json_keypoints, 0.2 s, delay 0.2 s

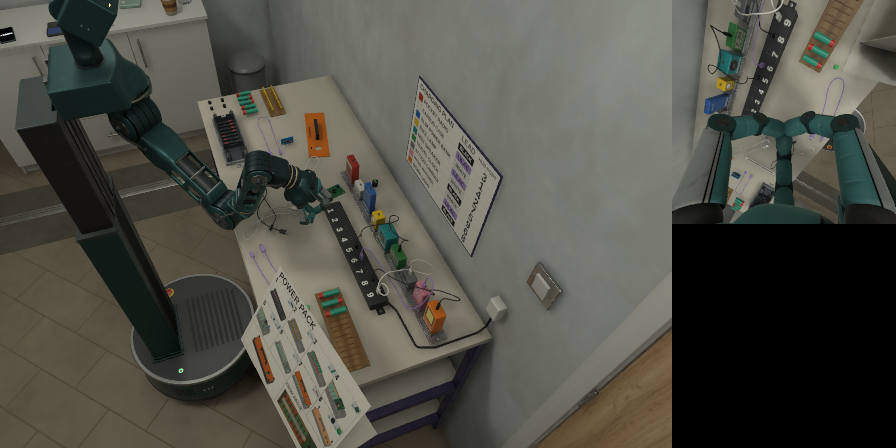R 466 -319 304, 26 -2 -97, -96 8 -26, 0, tips 0 -8 135, 7 4 136, -7 4 136. Base. Camera 221 -1145 1298, 22 60 -77, 94 -34 1
{"arm": {"points": [435.0, -317.2, 420.3, 475.8, -319.9, 307.0, 456.6, -318.2, 301.8], "thumb": [0.0, -7.7, 135.2], "index": [7.3, 4.2, 136.1], "middle": [-7.4, 4.3, 135.8]}, "base": [0.0, 0.0, 0.000]}

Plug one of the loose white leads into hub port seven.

{"arm": {"points": [445.7, -292.5, 404.2, 493.0, -304.1, 293.4, 462.5, -308.7, 285.4], "thumb": [0.0, -16.8, 136.1], "index": [14.3, 8.2, 136.1], "middle": [-13.4, 8.3, 135.8]}}
